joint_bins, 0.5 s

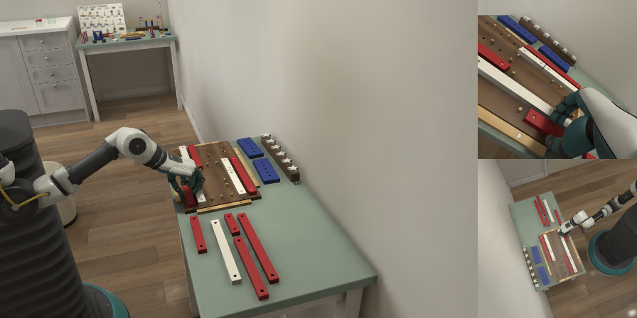R joints 6 13 105 2 -69 19, 491 -321 38, 10 0 -99, 96 -25 10, 24, tips 15 26 125, 23 64 125, 6 66 125, -10 42 56, -22 42 51. Torso joints 399. Base. Camera 151 -1215 663, 44 75 -49, 85 -52 -4

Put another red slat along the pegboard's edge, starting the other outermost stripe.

127 143 141 140 116 134 75 128 128 128 129 129 128 128 128 128 128 128 130 128 127 130 128 128 128 128
